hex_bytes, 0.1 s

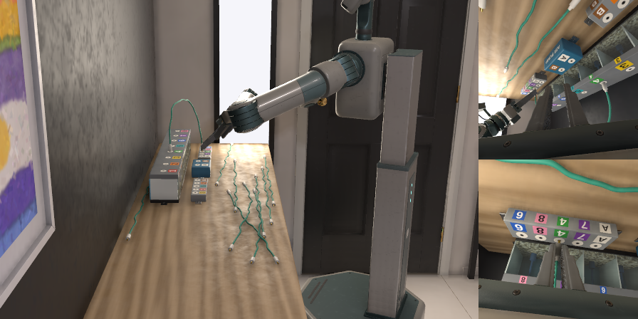R -164 768 2767, -72 70 -1, 1 0 -100, 10. L -76 633 2446, -46 70 54, -76 0 -65, 22. Base. Camera 827, 0 29 96, 100 -1 0

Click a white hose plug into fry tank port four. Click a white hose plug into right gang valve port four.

800800800800800800FFD800800800800800800D2F800800800
